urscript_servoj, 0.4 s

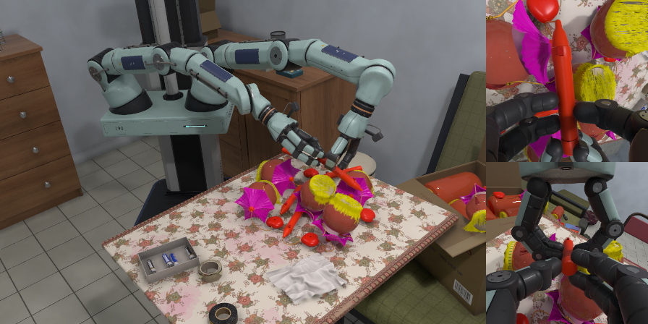R joints -58 89 -14 37 17 11 51, 615 592 883, 48 75 -47, 88 -39 28, 8, tips 0 -17 176, 15 14 177, -15 13 178. L joints 39 57 -5 25 -23 115 73, 644 631 856, 18 -42 -89, 86 -37 36, 14, tips 0 18 158, 15 -19 160, -15 -18 160. Torso joints 392. Camera 1801 545 1562, -86 -13 -50, -10 99 -8
servoj([-1.0146, 1.5473, -0.2468, 0.6427, 0.3013, 0.1954, 0.8856]) # right
rq_move(242) # right
set_thumb([0.000, -0.017, 0.176]) # right
set_index([0.015, 0.014, 0.177]) # right
set_middle([-0.015, 0.013, 0.178]) # right
servoj([0.6893, 0.9874, -0.0876, 0.4425, -0.3957, 2.0004, 1.2686]) # left
rq_move(231) # left
set_thumb([0.000, 0.018, 0.158]) # left
set_index([0.015, -0.019, 0.160]) # left
set_middle([-0.015, -0.018, 0.160]) # left
set_torso([0.392])

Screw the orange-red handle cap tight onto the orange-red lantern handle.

servoj([-1.0279, 1.5589, -0.3063, 0.6288, 0.4949, 0.2115, 1.2053]) # right
rq_move(255) # right
set_thumb([0.000, 0.002, 0.168]) # right
set_index([0.015, -0.002, 0.171]) # right
set_middle([-0.015, -0.003, 0.171]) # right
servoj([0.6878, 0.9824, -0.0859, 0.4532, -0.3909, 1.9892, 1.2732]) # left
rq_move(254) # left
set_thumb([0.000, 0.008, 0.152]) # left
set_index([0.015, -0.008, 0.154]) # left
set_middle([-0.015, -0.009, 0.157]) # left
